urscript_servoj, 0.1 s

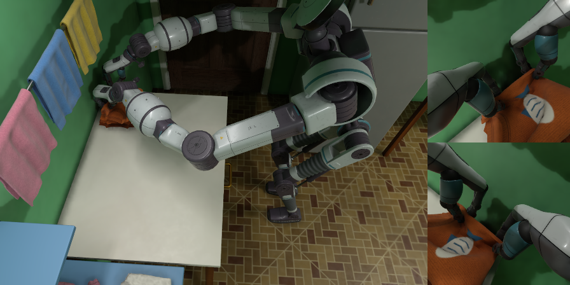R joints 95 37 -71 73 -126 38 -153, 990 -171 860, 23 15 -96, 93 26 26, 2, tips 22 37 153, 28 60 154, 5 60 154. L joints 99 19 -76 67 43 -42 42, 992 -49 857, 21 -17 -96, -92 29 -25, 1, tips 22 -38 153, 29 -61 154, 7 -59 154. Torso joints 416. Base. Camera 459 951 1963, 1 -59 -81, -100 -4 1
servoj([1.6577, 0.6385, -1.2316, 1.2737, -2.2007, 0.6660, -2.6657]) # right
rq_move(251) # right
set_thumb([0.022, 0.037, 0.153]) # right
set_index([0.028, 0.060, 0.154]) # right
set_middle([0.005, 0.060, 0.154]) # right
servoj([1.7219, 0.3326, -1.3326, 1.1682, 0.7507, -0.7360, 0.7300]) # left
rq_move(253) # left
set_thumb([0.022, -0.038, 0.153]) # left
set_index([0.029, -0.061, 0.154]) # left
set_middle([0.007, -0.059, 0.154]) # left
set_torso([0.416])
set_base([0.000, 0.000, 0.0000])

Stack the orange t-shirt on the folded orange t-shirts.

servoj([1.6532, 0.6311, -1.2336, 1.2562, -2.2016, 0.6511, -2.6736]) # right
rq_move(255) # right
set_thumb([0.024, 0.065, 0.144]) # right
set_index([0.029, 0.042, 0.146]) # right
set_middle([0.006, 0.052, 0.150]) # right
servoj([1.7161, 0.3252, -1.3325, 1.1517, 0.7475, -0.7245, 0.7251]) # left
rq_move(255) # left
set_thumb([0.024, -0.065, 0.144]) # left
set_index([0.029, -0.042, 0.146]) # left
set_middle([0.007, -0.051, 0.149]) # left
set_base([0.000, 0.000, -0.0001])
